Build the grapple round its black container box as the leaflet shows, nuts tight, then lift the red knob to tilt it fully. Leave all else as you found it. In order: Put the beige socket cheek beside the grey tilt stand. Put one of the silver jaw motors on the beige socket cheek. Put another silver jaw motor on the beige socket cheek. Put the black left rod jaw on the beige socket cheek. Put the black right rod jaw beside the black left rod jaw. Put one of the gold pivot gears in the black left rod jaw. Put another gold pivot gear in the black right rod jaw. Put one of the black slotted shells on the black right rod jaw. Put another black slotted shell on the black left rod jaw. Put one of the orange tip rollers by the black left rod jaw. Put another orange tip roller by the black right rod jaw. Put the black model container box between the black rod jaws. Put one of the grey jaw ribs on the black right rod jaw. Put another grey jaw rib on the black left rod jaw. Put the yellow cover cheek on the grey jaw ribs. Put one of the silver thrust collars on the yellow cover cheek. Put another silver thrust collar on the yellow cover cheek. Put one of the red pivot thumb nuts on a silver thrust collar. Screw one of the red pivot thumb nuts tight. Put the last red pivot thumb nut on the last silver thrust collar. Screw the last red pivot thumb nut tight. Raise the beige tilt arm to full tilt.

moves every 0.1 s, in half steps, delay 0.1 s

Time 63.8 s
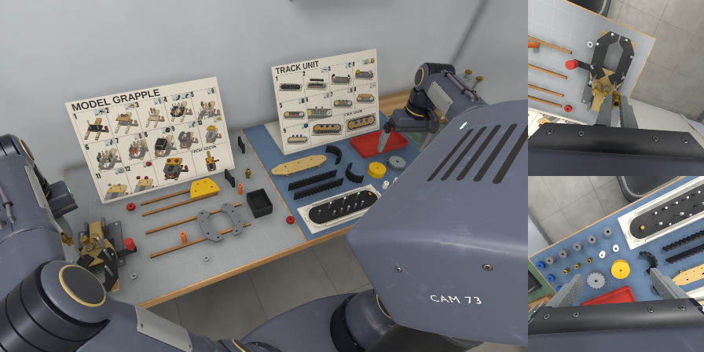C547 R612647418500600500400500494110e608579341 L402646337500600500421500438012e452585277

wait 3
L502500500
L504500500
hold
hold
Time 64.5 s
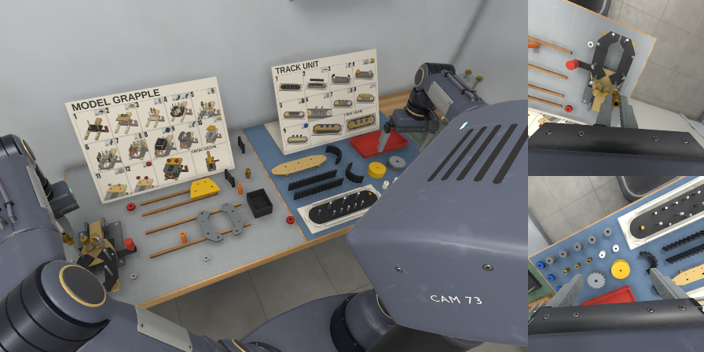C547 R612647418500600500400500494110e608579341 L403646338500600500421500438012e452585277

hold
L502500498
L502504498
L502508498
L502512498
hold
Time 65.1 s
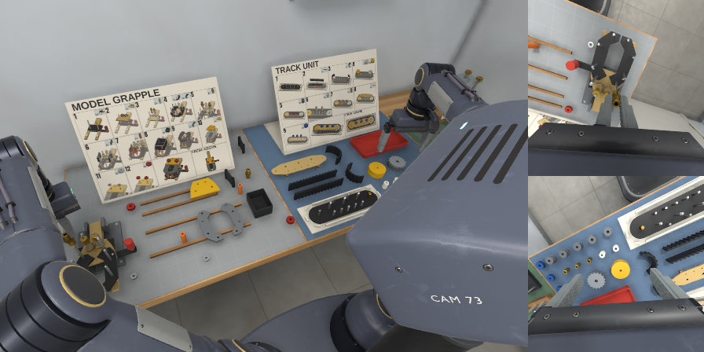C547 R612647418500600500400500494110e608579341 L403647338500600500421500438012e452585276

hold
L500508498
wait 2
L500504496
L498502496
L501502494
